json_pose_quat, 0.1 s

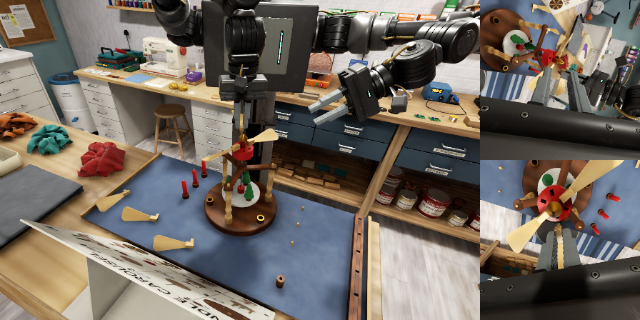R 419 -14 289, 0 0 -100, 26 -97 0, 10. L 470 162 353, 15 -84 -52, 0 -53 85, 24. Camera 990 40 587, -80 -8 -59, -12 99 3
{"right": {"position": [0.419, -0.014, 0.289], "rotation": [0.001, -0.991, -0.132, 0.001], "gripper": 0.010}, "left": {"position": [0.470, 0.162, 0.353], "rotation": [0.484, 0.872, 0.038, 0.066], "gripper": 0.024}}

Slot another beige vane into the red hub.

{"right": {"position": [0.418, -0.013, 0.289], "gripper": 0.000}, "left": {"position": [0.468, 0.163, 0.353], "rotation": [0.484, 0.872, 0.038, 0.067]}}
